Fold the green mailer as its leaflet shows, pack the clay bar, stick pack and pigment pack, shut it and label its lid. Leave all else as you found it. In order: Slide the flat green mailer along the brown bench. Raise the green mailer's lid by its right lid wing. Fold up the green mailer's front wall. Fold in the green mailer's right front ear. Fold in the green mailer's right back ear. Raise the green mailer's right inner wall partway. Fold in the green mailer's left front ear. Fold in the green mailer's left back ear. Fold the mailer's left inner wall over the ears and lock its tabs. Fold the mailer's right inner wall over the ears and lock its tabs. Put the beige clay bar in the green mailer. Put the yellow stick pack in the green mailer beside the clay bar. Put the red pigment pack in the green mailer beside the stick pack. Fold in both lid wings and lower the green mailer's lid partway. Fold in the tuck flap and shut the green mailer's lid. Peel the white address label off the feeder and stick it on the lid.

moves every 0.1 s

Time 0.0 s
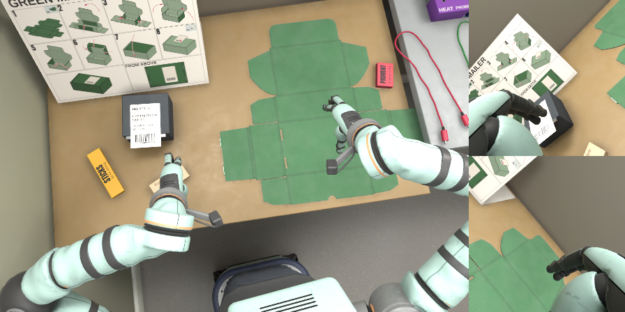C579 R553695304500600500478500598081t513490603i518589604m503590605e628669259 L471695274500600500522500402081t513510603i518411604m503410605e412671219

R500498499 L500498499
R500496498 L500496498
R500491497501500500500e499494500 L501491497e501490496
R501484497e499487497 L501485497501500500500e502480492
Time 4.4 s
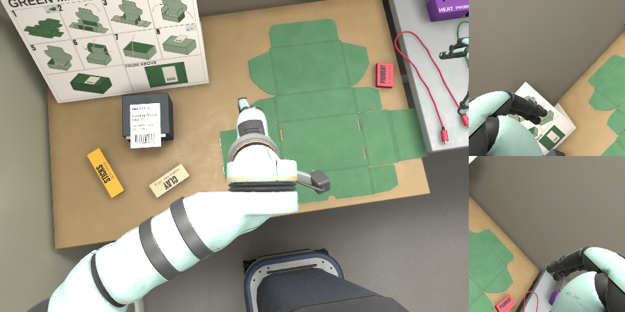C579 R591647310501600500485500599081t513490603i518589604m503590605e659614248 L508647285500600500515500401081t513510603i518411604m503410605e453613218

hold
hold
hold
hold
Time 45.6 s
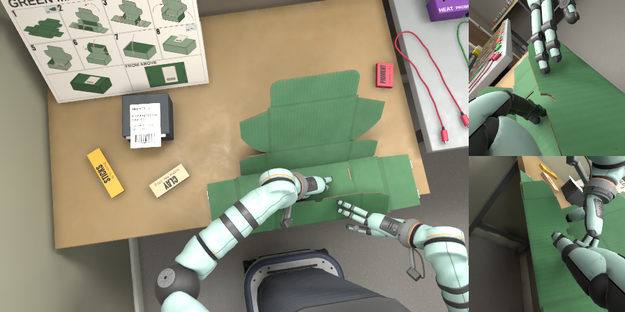C579 R583741254493600505415491551025t547587562i522620581m504629585e639724182 L548745276502600501404502472081t513507603i518411604m503410605e472697222

R503500484502500505500 L499506495m502511502
R506497466505500511500e508489447 L499506491
R513500459505497509500m499497503e515483444 L499506490
R520505461503493504500m500500501e525479458
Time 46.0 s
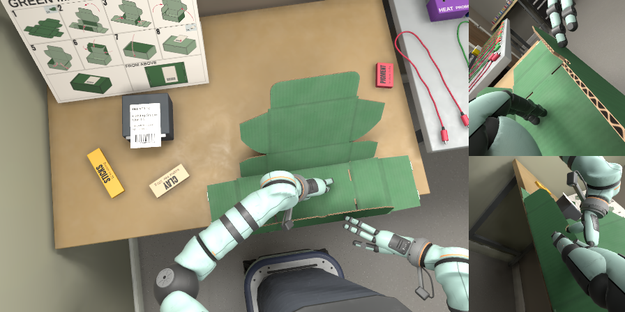C579 R585741243481598511415478548021t547587562i522620581m501621592e643720164 L549745274502600501404502472081t513507603i518411604m503411605e471697221

R531505470499489498500i500500501m501504498e537480481
R538501479495488492500m502506494e544481500
R527499489496492493500m502506494
R510499497498497497500 Lm502509503
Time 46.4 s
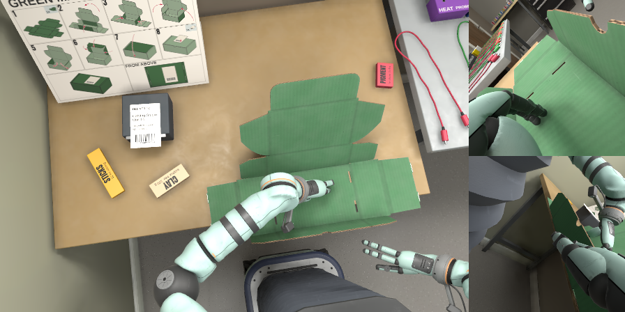C579 R599742233486599506408485536024t547587562i522620582m503627588e658712160 L549745274502600501404502472081t513507603i518411604m504412605e471697221

hold
Ri500500499 Lm502507503
Lt499500500m502506502
hold
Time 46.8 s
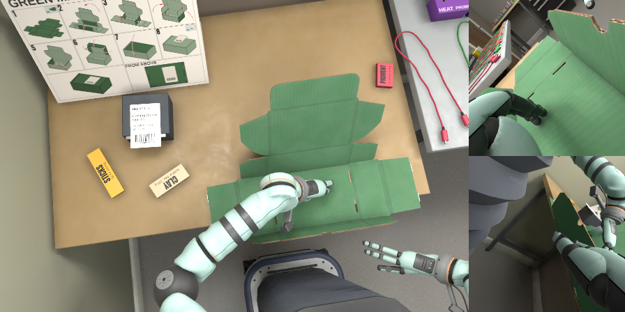C579 R599742232487599505408486535025t547587562i522620582m504629586e659712160 L549744274502600502404503472081t514506603i518411604m504412606e471697220

Lt499500501
Lt500499501m502506502
Ri500500501 Lt500499500m501505502
hold
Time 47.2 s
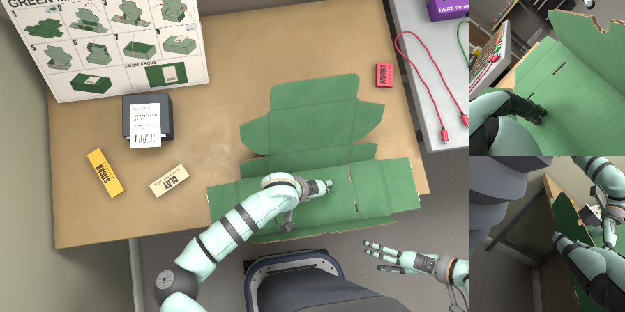C579 R599742232487599505408486535025t547587562i522621581m504629586e659712160 L549744274502600501404502472081t513506603i518411604m504412606e471697220

Lm501504502
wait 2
Ri500500499 Lm501504501
hold
Lm501503501
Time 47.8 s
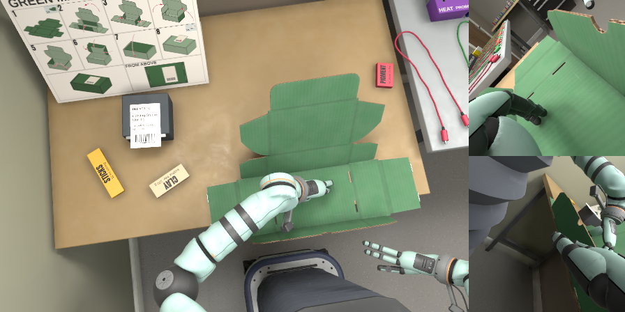C579 R599742232487599505408486535025t547587562i522620582m504629586e659712160 L549744273502600501404502472081t513506603i518411604m504412605e471697220

hold
hold
Lm501503502
Ri500500501 Lm501502502
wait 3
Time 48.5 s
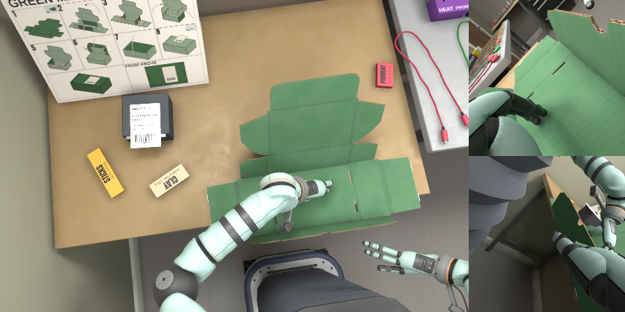C579 R599742232487599505408486535025t547587562i522620582m504629586e659712160 L549745273502600501404502472081t513506603i518411604m504411605e471697220

Lm501502501
hold
Lm501501501
Ri500500499
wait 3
Lm501500501
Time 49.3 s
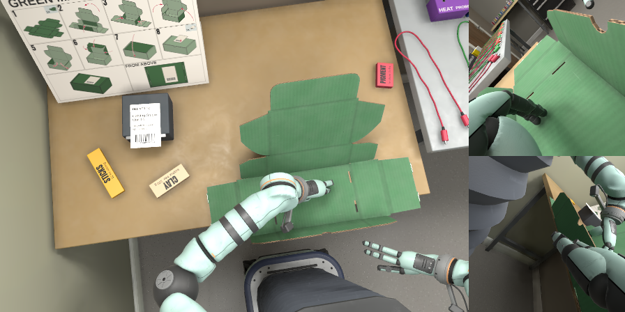C579 R599742232487599505408486535025t547587562i522620581m504629586e659712160 L549745273502600501404502472081t513506603i518411604m504411605e471697220

R503501502500499499500
R517506512499495498500
R531510523499492497500e524494529
R535511529499491496500e523493534
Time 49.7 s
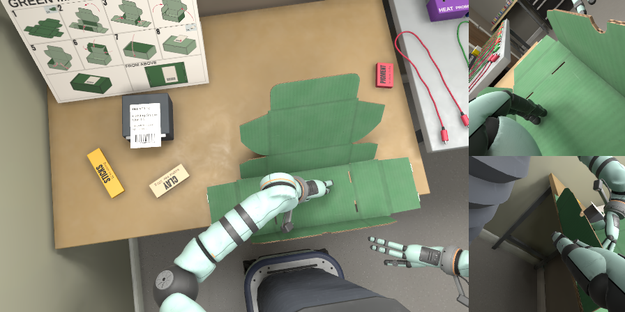C579 R606745237489599503405489529025t547587562i522620581m504629586e665711167 L549745273502600501404502472081t513505603i518411604m503411605e471697221

R531508532499492496500e520494537
R520502538499494497500e513497542
R508496541499495499500e506499547 Lt501500500
R493492537497495500500m500501499e500500548
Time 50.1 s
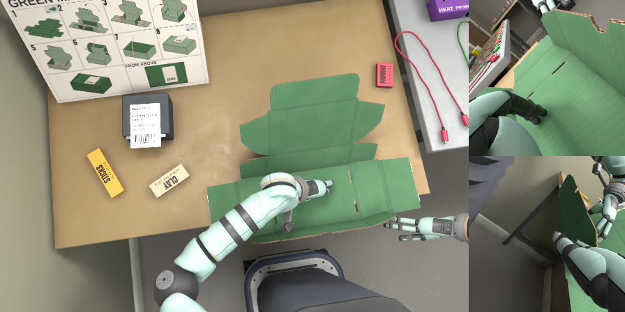C579 R615747254493600500402493519025t547587562i522620581m505629586e671709186 L549745273502600501404502472081t513506603i518411604m504411605e471697220

R481491531494495501500 Lm501499501
R473492522491495501500m497501498
R469494515488493501500
R469497507487491502500
